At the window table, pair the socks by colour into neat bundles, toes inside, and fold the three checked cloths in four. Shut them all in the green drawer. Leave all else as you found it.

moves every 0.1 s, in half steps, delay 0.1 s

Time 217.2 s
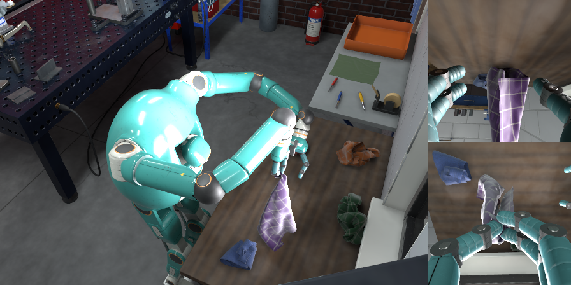C544 R546740457500600500542500591000t500495642i512505644m488508645e490703413 L567793503470571436591500458079t500549645i512452647m488452647e538746599

hold
hold
hold
hold
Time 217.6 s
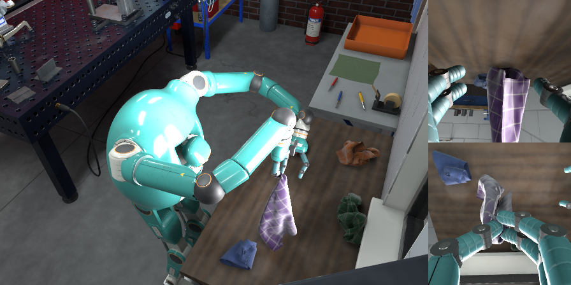C544 R546740457500600500542500591000t500495642i512505644m488508645e490703413 L567793503470571436591500458079t500549645i512452647m488452647e538746599

hold
hold
hold
hold
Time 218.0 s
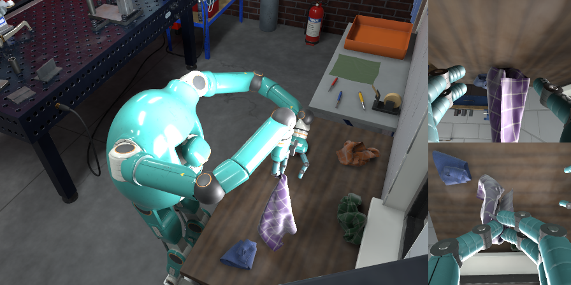C544 R546740457500600500542500591000t500495642i512505644m488508645e490703413 L567793503470571436591500458079t500549645i512452647m488452647e538746599

hold
L496500495500498500500t500499500i500501500m500501500
L492500493498494501500t500496500i500503500m500503500
L489500490496490502500t500493500i500504500m500504500
L487498486494490501500t500497500i500503500m500503500
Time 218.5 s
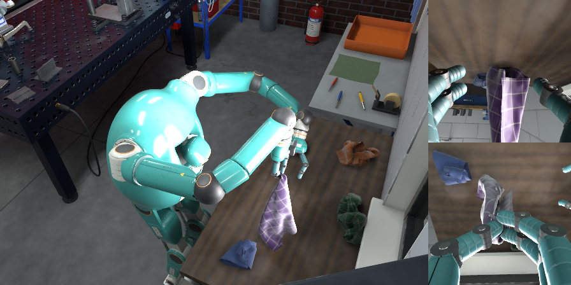C544 R546740457500600500542500591000t500495642i512505644m488508645e490703413 L566793503472570435591500460078t500548645i512453647m488453647e538746600

L484498485494488501500t500497500i500504500m500504500
L484500485495488503500t500497500
L484500485495488503500t500488499i500509500m500509500
L484498485494488501500t500495500i500505500m500505500
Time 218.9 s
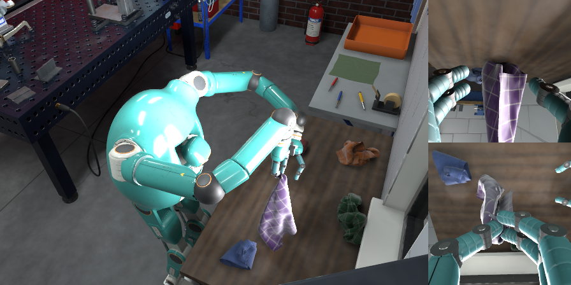C544 R546740457500600500542500591000t500495642i512505644m488508645e490703413 L563793499477567430595499468069t500543646i512457647m488457647e536747602

L483500488494488501500i500505500m500505500
L485500487495490503500t500495500i500505500m500505500
L484500485495488503500t500498500i500503500m500503500
L483500484495488503500t500495499i500504499m500504499
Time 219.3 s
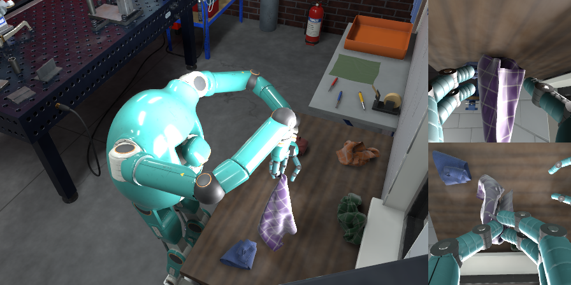C544 R546740457500600500542500591000t500495642i512505644m488508645e490703413 L560792496482564425597499476056t500537645i512463647m488464647e534748605

L484500485494488501500t500487497i500510498m500510498
L484498485494488501500t500496500i500505500m500505500
L482500486495488503500t500500501i500500501m500500501
L484500485495488503500t500497500i500504500m500503500
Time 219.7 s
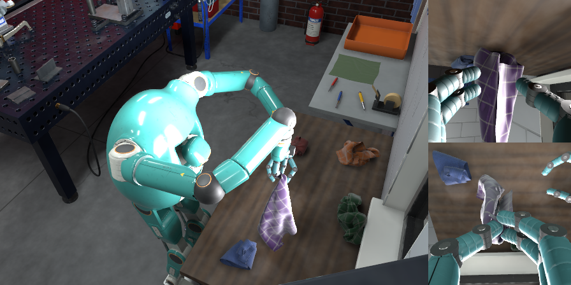C544 R546740457500600500542500591000t500495642i512505644m488508645e490703413 L557792492489560421599499485038t500526644i512471646m488471645e533748606

L487504477494488501500t500500501i500503500m500503500
L490508469494488501500t500495499i500505499m500504499
L490510460494486501500t500499501i500502501m500502501
L493510457493484499500t500496500i500503500m500502500
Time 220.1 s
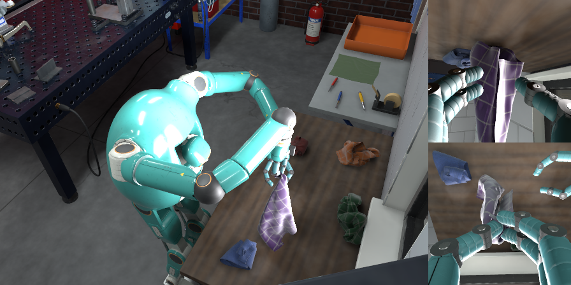C544 R546740457500600500542500591000t500495642i512505644m488508645e490703413 L554793488495556418600500494036t500527645i512473646m488473646e533750606

L493512457493486499500t500489497i500508498m500508498
L491514458494486501500t500500501i500501500m500501500
L492512466496488500500t500496499i500504499m500504499
L495506476496492500500t500504501i500499501m500500501
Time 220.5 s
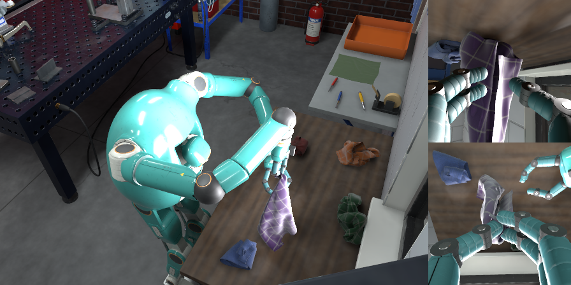C544 R546740457500600500542500591000t500495642i512505644m488508645e490703413 L552795478504552415600500505024t500519644i512479645m488478645e533757600

L498502487t500497499i500502500m500502500
Lt500493498i500505499m500504499
L502500499500498500500t500502501i500500501m500500501
hold
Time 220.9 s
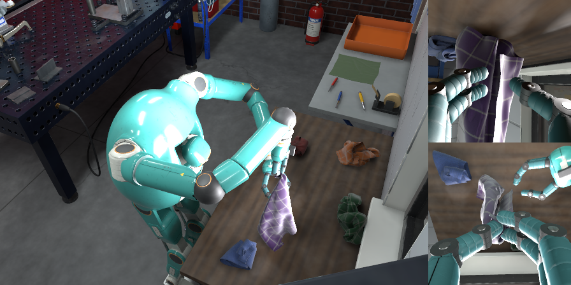C544 R546740457500600500542500591000t500495642i512505644m488508645e490703413 L552796475507550414600500508022t500519644i512480646m488479646e532761598

Li500497501
hold
L500502496
L502506490
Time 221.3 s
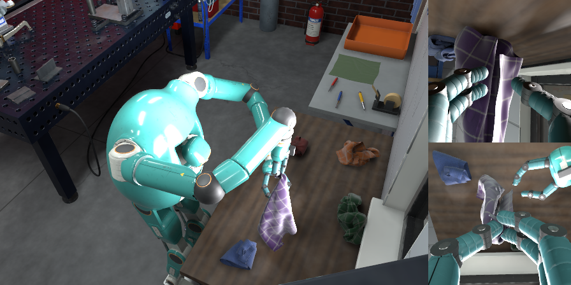C544 R546740457500600500542500591000t500495642i512505644m488508645e490703413 L552796474508550414600500509027t500523645i512478647m488478647e532762597

L506508484
L506510480
L506510480
L506510480
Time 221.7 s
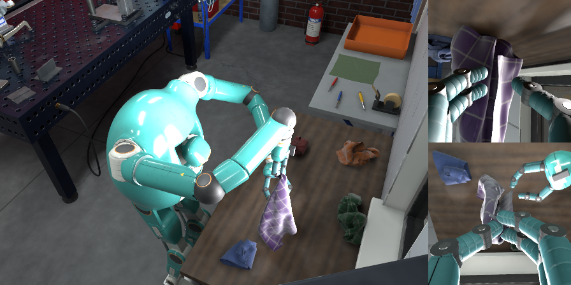C544 R546740457500600500542500591000t500495642i512505644m488508645e490703413 L553798471508550414600500509028t500523645i512478647m488478647e533763594

L504510480
L501510484
L501510484
L501508484
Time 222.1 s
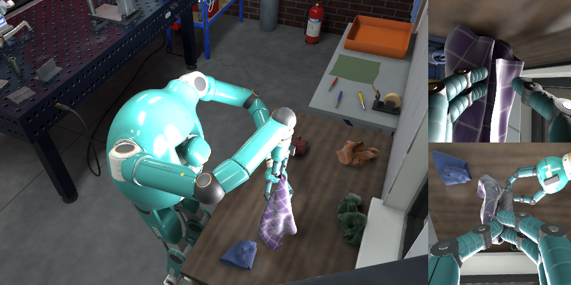C544 R546740457500600500542500591000t500495642i512505644m488508645e490703413 L553800467508550414600500509028t500523645i512478647m488478647e533766590

L500508487
L500506491
L500502496
hold
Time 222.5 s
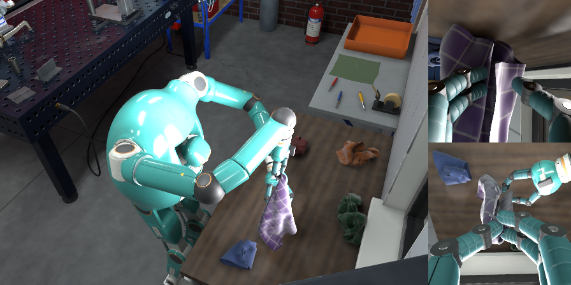C544 R546740457500600500542500591000t500495642i512505644m488508645e490703413 L554802464508550414600500509028t500523645i512478647m488478647e533767587

hold
Lt500498500i500501500m500502500
Lt500494499i500505499m500505499
Lt500499500i500501500m500501500
Lt500492497i500507498m500507498
Lt500500501i500501500m500501500
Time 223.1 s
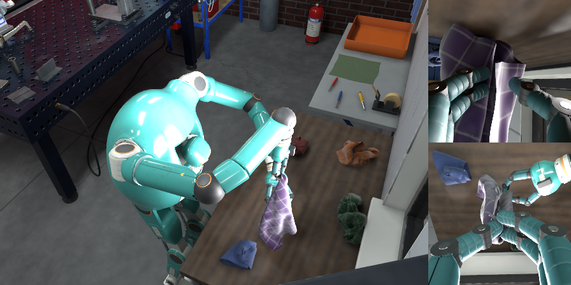C544 R546740457500600500542500591000t500495642i512505644m488508645e490703413 L554802464508550414600500509022t500520645i512481646m488481646e533767587

Lt500495499i500504499m500504499
Lt500501502i500501501m500501501
Lt500496499i500503500m500503500
Lt500490496i500508498m500508498
Lt500501501i500500501m500500501
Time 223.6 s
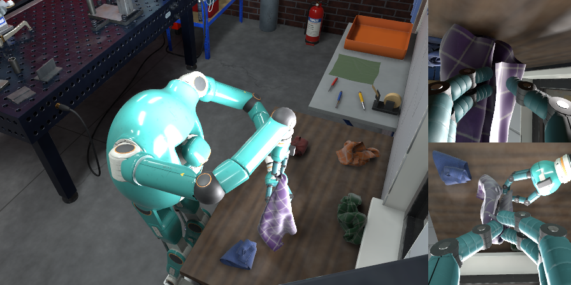C544 R546740457500600500542500591000t500495642i512505644m488508645e490703413 L554802464508550414600500509013t500515645i512485646m488485646e533767587

Lt500502501i500499500m500499500
Lt500499501i500501500m500501500
Lt500499500i500501500m500501500
Lt500492497i500507498m500507498
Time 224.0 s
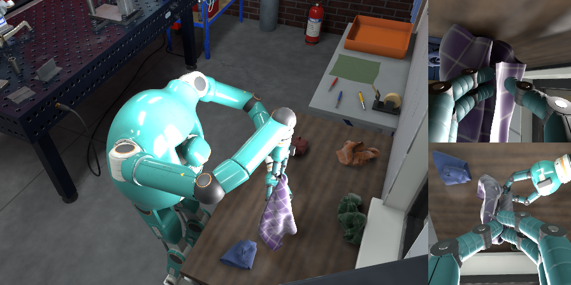C544 R546740457500600500542500591000t500495642i512505644m488508645e490703413 L554802464508550414600500509009t500513644i512487646m488487646e533767587

Lt500501501i500501501m500501501
Lt500496499i500502499m500503499
Lt500502502i500499501m500500501
Lt500498499i500502499m500502499
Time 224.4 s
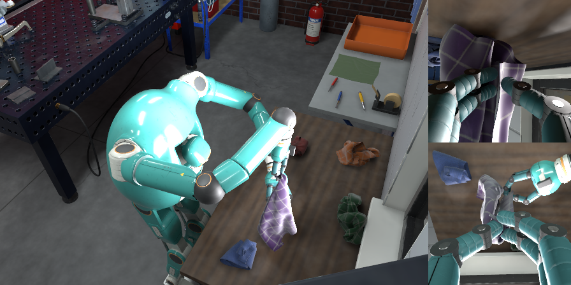C544 R546740457500600500542500591000t500495642i512505644m488508645e490703413 L554802464508550414600500509003t500510644i512490645m488490645e533767587

Lt500492497i500507498m500507498
Lt500500501i500499500m500500501
Lt500493497i500504498m500505498
Lt500486493i500510496m500511495
Lt500481489i500515494m500515493
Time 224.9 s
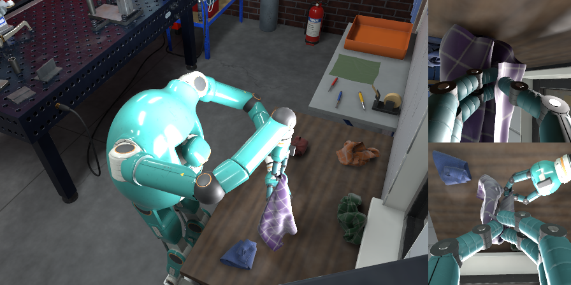C544 R546740457500600500542500591000t500495642i512505644m488508645e490703413 L554802464508550414600500509000t500507644i512492644m488493645e533767587

hold
hold
hold
Li500513494m500513493
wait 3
R500500500500504500500 L505494511504504498500e512478507
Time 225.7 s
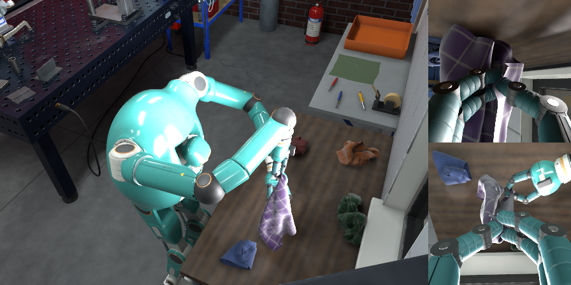C544 R546740457500600500542500591000t500495642i512505644m488508645e490703413 L554802464508550414600500509000t500504642i512495644m488495644e533767587

R499500498500506500500e496488497 L510488522506508499500e522458514
R499498498500510500500e494480496 L517478534512510501500
R496498497500514500500e494482496 L518474542516512501500
R496500497500514500500 L522470545517514498500
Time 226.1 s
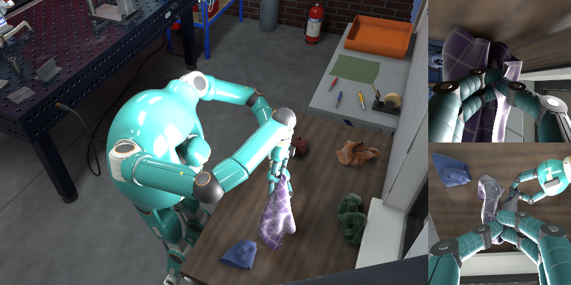C544 R546740457500600500546500589000t500495642i512505644m488508645e489701412 L556799469504554416600500505000t500504642i512495644m488495644e537760590

R498500496500514500500e495486498 L522470545517516498500
R498502496500514500500 L520470546518514500500
R498500496500516500500e492484497 L522464545518514500500
R497502495500518500500 L517462540519512498500
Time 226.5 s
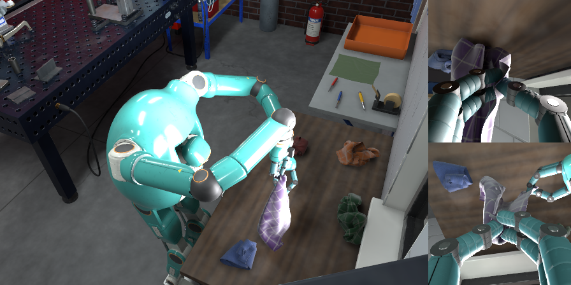C544 R545740456500600500555500583000t500495642i512505644m488508645e488698412 L560793479496565424600499494000t500504642i512495644m488495644e540748594

R497500495500520500500 L516456537521512497500
R497504495500520500500 L514456533521512497500
R497502495500522500500 L516454532521510497500
R497502495500522500500 L515454535522510496500
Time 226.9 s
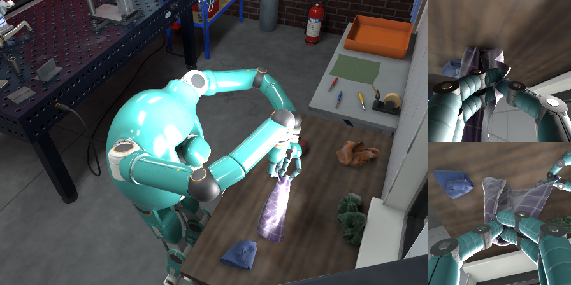C544 R545740455500600500567500574000t500495642i512505644m488508645e486697411 L563784487491575435599499485000t500504642i512495644m488495644e543738595

R497502493500520500500 L513454536522510496500
R497502493500520500500 L512456534521510497500
R497502495500522500500 L513456531521512497500
R497504495500520500500 L510452524520512495500
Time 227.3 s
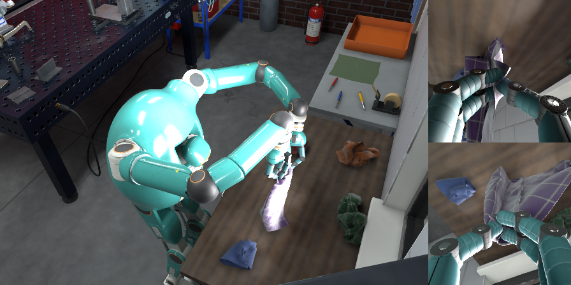C544 R544741454500600500578500562000t500495642i512505644m488508645e486697410 L566774496489585448598499478000t500504642i512496644m488495644e545729594

R497504495500520500500 L506446517521510492500
R497502495500522500500 L502442513521510492500
R497502493500522500500 L499442512521510492500
R497502493500520500500 L499444512521510492500
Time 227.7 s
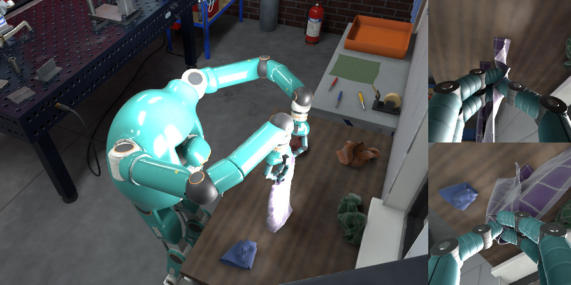C544 R543742453500600500587500549000t500495642i512505644m488508645e485697409 L568763500490592463595499470000t500504642i512496644m488495644e547720590

R497502495500520500500 L501442511521512492500
R497502495500522500500e495492494 L501442511521512492500
R497502493500522500500 L501444511521510492500
R497502495500516500500 L500454509517508494500
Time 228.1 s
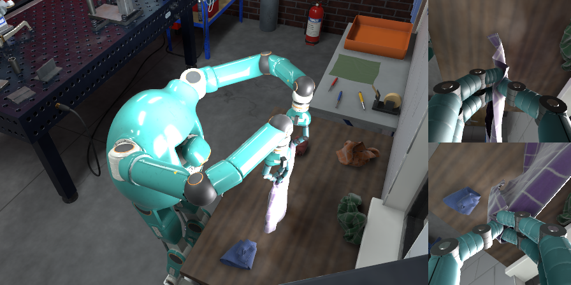C544 R543742452500600500594500535000t500495642i512505644m488508645e484697407 L568750503492597478592499462000t500504642i512496644m488495644e549712584

R498498496500512500500 L499464507512506497500
R499500498 L500484504
hold
hold
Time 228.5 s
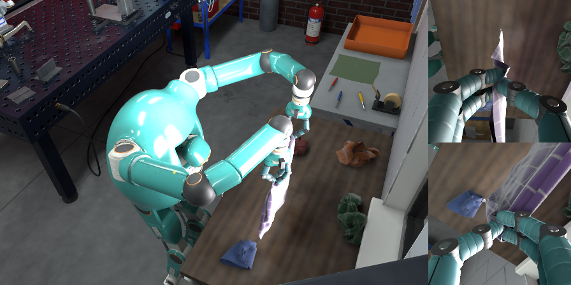C544 R542742451500600500597500526000t500496642i512505644m488508645e484696407 L568743504494599487591500458000t500504642i512496644m488495644e549707580

hold
hold
hold
hold
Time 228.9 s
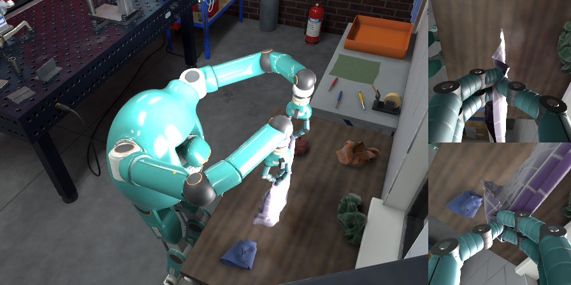C544 R542742451500600500597500526000t500496642i512505644m488508645e484696407 L568743504494599487591500458000t500504642i512496644m488495644e549707580

hold
hold
hold
hold
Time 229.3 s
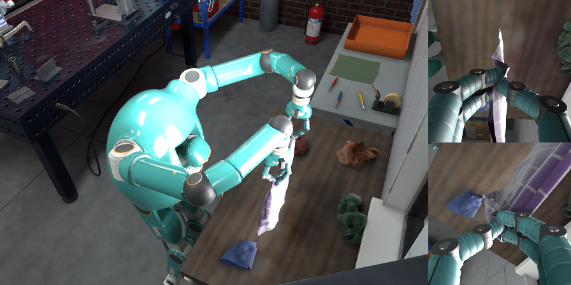C544 R542742451500600500597500526000t500496642i512505644m488508645e484696407 L568743505494599487591500458000t500504642i512496644m488495644e549707580

hold
hold
hold
hold
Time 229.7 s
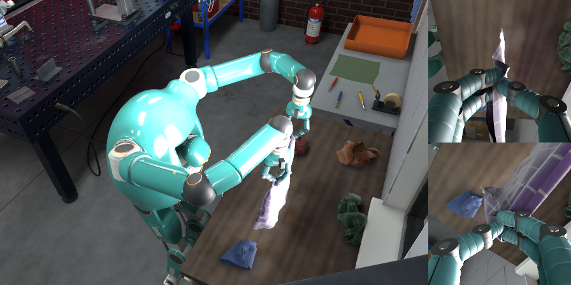C544 R542742451500600500597500526000t500496642i512505644m488508645e484696407 L568743504494599487591500458000t500504642i512496644m488495644e549707580

hold
hold
hold
hold
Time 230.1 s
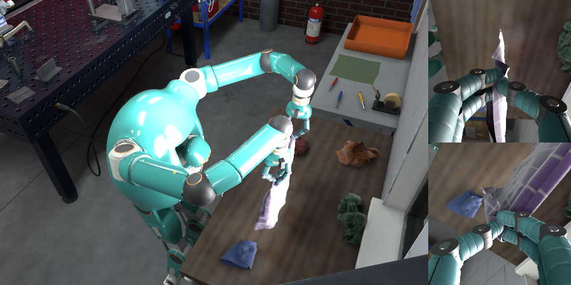C544 R542742451500600500597500526000t500496642i512505644m488508645e484696407 L568743504494599487591500458000t500504642i512496644m488495644e549707580

hold
hold
hold
hold
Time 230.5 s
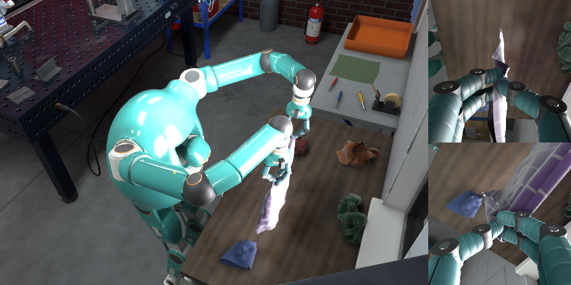C544 R542742451500600500597500526000t500496642i512505644m488508645e484696407 L568743504494599487591500458000t500504642i512496644m488495644e549707580

hold
hold
hold
hold
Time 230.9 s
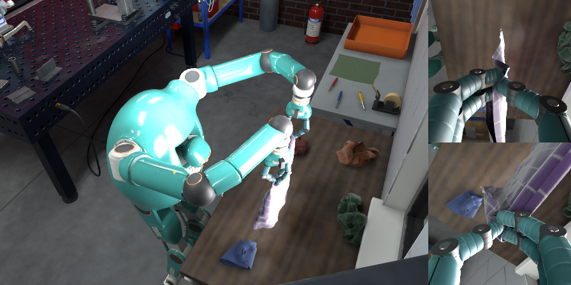C544 R542742451500600500597500526000t500496642i512505644m488508645e484696407 L568743504494599487591500458000t500504642i512496644m488495644e549707580

hold
hold
hold
hold
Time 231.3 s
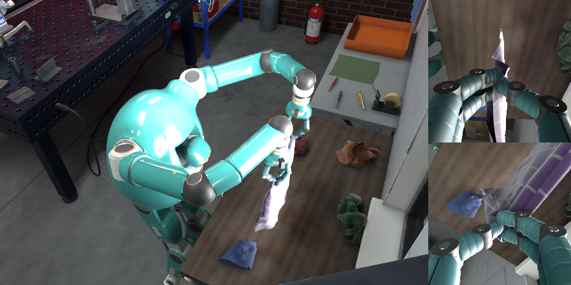C544 R542742451500600500597500526000t500496642i512505644m488508645e484696407 L568743504494599487591500458000t500504642i512496644m488495644e549707580

hold
hold
hold
hold
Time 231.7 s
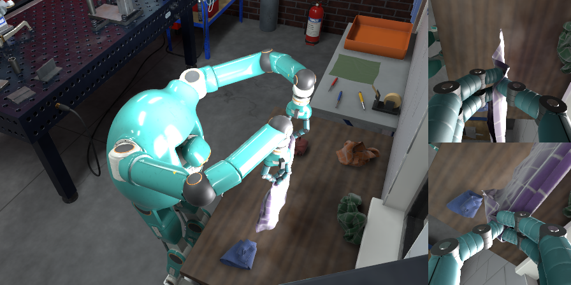C544 R542742451500600500597500526000t500496642i512505644m488508645e484696407 L568743504494599487591500458000t500504642i512496644m488495644e549707580

hold
hold
hold
hold
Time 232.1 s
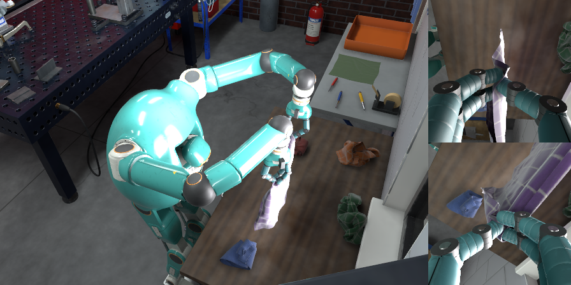C544 R542742451500600500597500526000t500496642i512505644m488508645e484696407 L568743504494599487591500458000t500504642i512496644m488495644e549707580

R486500502 L486500507502500499500
R469498509 L469498515505500497500
R451496517 L452496521507500497500
R437496521 L440496527507500497500
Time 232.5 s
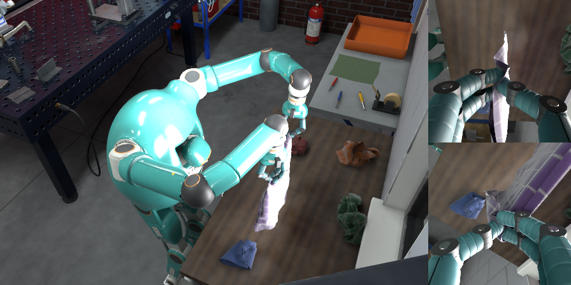C544 R538742452500600500597500526000t500496642i512505644m488508645e482696405 L563742506495599490591500458000t500504642i512496644m488495644e549706581

R433496523 L434496530507500497500
R432494524 L433494528509500496500
R432494524e477484484 L433494528509500496500
R431496522 L434496530509500496500
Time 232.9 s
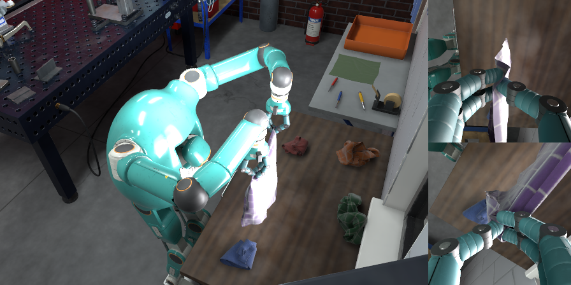C544 R524741458500600500597500526000t500496642i512505644m488508645e478695401 L549741512499600496590499457000t500504642i512496644m488495645e547704585

R436498524 L439500530508500498500
R443502521 L444502527
R450504520 L450504526
R454506520 L454506524e488488521
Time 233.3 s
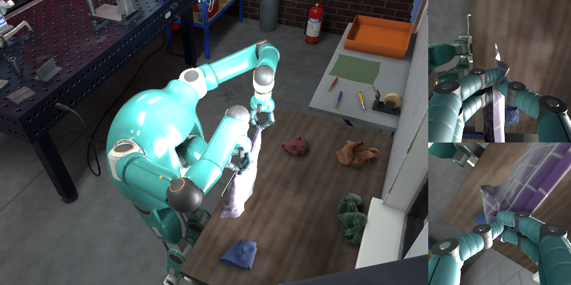C544 R511740463500600500597500526000t500496642i512505644m488508645e475692399 L536741517501600500590499457000t500504642i512496644m488495645e545701588

R454506520 L456506524
R453504518 L454506524
R453506518 L454506524500498500500
R454506520 L457506525
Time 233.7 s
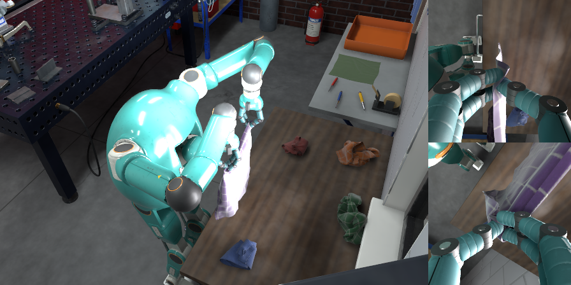C544 R501741468500600500597500526000t500496642i512505644m488508645e474691399 L526742521501600500590499457000t500504642i512496644m488495645e543699592

R454506520m500484493 L456506524501500502500
R455506517498502501500 L458508523
R466508512500508500500 L467508518
R481508507500516500500 L481508511
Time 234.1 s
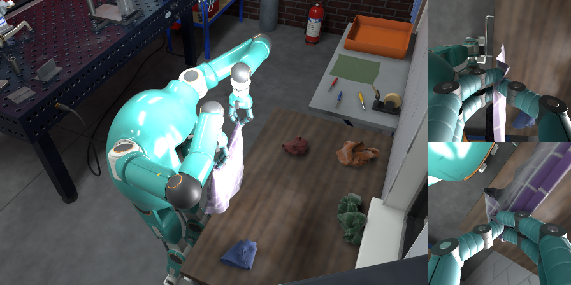C544 R492742472500600500597500525000t500496642i512505644m488509645e474689400 L517743526501600500591499458000t500504642i512496644m488495645e541697595

R495510498498526501500 L495510504
R506512495498532501500 L506512499
R510512493501534502500 L511512499m500514493
R511512490500534500500 L513514498
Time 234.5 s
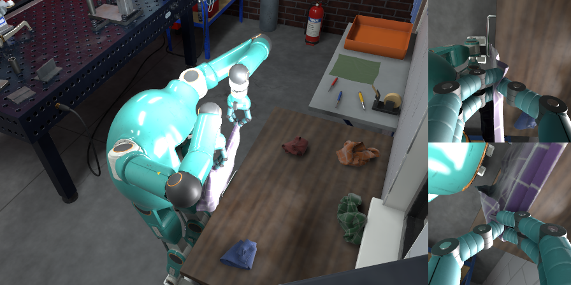C544 R491745473500600500600500506000t500496642i512505644m488509645e474688400 L517745526500600500591500457000t500504642i512496644m488495645e541698595

R517520485498524501500 L519520493
R524526482498512501500 L526528490
R530532479 L532532489
R532534478e500518491 L534534488
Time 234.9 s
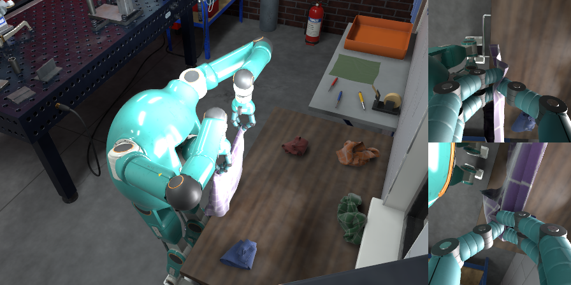C544 R496749470500600500600500492000t500496642i512505644m488509645e474690399 L521750524500600500591500457000t500504642i512496644m488495645e543701594

R533534477 L534534488
R532532478 L532532489
R517522485 L520522495
L507508501
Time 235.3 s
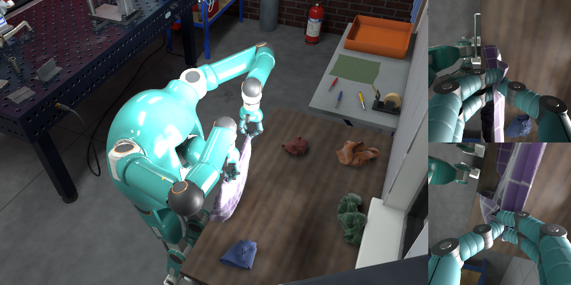C544 R503756467500600500600500492000t500496642i512505644m488509645e475694398 L528756520500600500591500458000t500504642i512496644m488495645e545706592

hold
hold
R499502494
R502504495 L504504503
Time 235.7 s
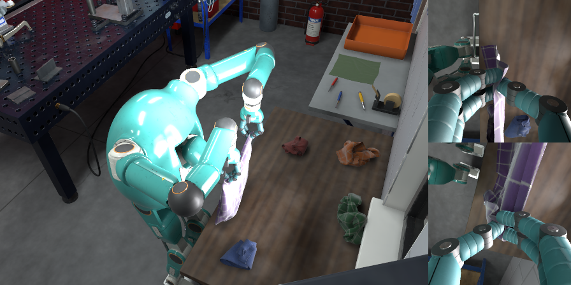C544 R503756467500600500600500492000t500496642i512505644m488509645e475695398 L528756520500600500590500457000t500504642i512496644m488495645e545706592

R516520488 L516520497
R532540478 L532540489
R541550474 L543550484
R542550473 L545548483
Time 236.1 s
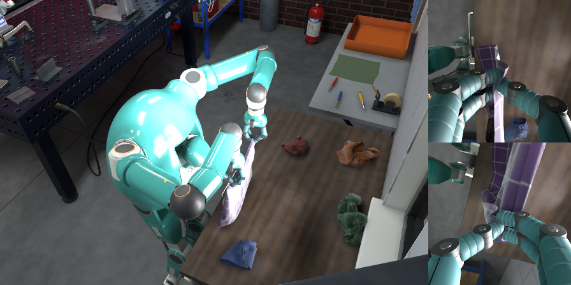C544 R508761465500600500600500492000t500496642i512505644m488509645e476698397 L533762518500600500590500457000t500504642i512496644m488495645e546709591

R541550474 L544550481
R541550474 L542550482
R541550476 L543550484
R543550475 L545552483e505522491
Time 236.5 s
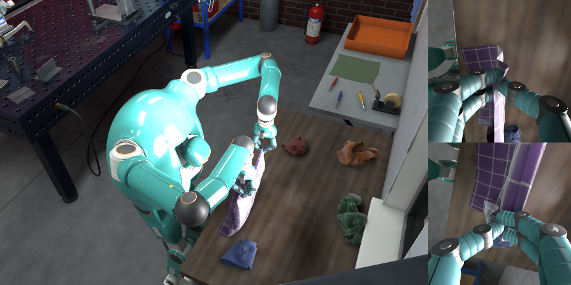C544 R517772460500600500600500492000t500496642i512504644m488509645e478705397 L542772514500600501590500457000t500504642i512496644m488495645e548716588

R542552473 L545552483
R541550474500502500500 L543550484
R541550474 L543550484
R541550476 L542548482
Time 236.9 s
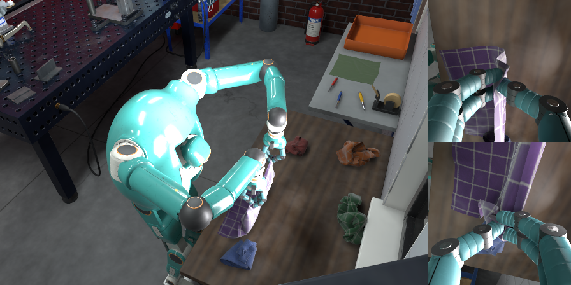C544 R526782456500600501600500491000t500496642i512504644m488509645e480712398 L552783509500600501590500457000t500504642i512496644m488495645e549721584

R541546476 L541546484
R537542475 L540544485
R535540476e511518513 L540540485
R535542476 L540540485
